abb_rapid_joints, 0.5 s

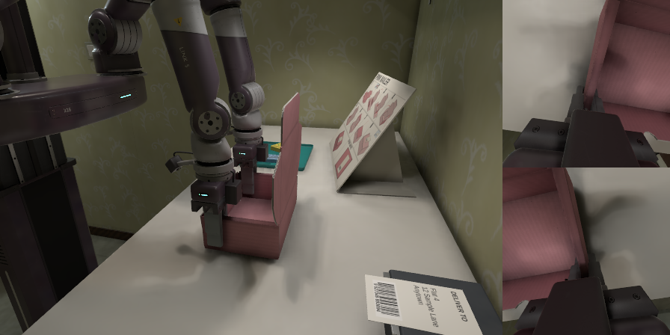R joints -14 57 14 96 -7 14 21, 438 -99 31, -1 -3 -100, 1 -100 3, 13. L joints -11 47 32 87 -4 15 16, 435 122 30, 0 2 -100, 1 -100 -2, 14. Torso joints 820. Base. Camera 647 -552 365, -27 89 -37, 96 28 -3
T_ROB_R: MoveAbsJ [-14.3,56.9,13.7,96.1,-7.1,14.2,20.9], vmax, fine, tool0;
T_ROB_R: g_MoveTo 12.8;
T_ROB_L: MoveAbsJ [-10.8,47.2,31.6,86.7,-4.3,14.7,15.6], vmax, fine, tool0;
T_ROB_L: g_MoveTo 13.8;
Set_torso [820.2];
Set_base [0.0,0.0,0.0];

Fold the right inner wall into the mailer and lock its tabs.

T_ROB_R: MoveAbsJ [-14.6,56.9,13.9,95.8,-9.9,14.7,24.0], vmax, fine, tool0;
T_ROB_R: g_MoveTo 0.0;
T_ROB_L: MoveAbsJ [-11.2,40.7,31.1,90.5,-8.4,18.1,19.8], vmax, fine, tool0;
T_ROB_L: g_MoveTo 39.8;
Set_base [-0.1,-0.1,0.0];
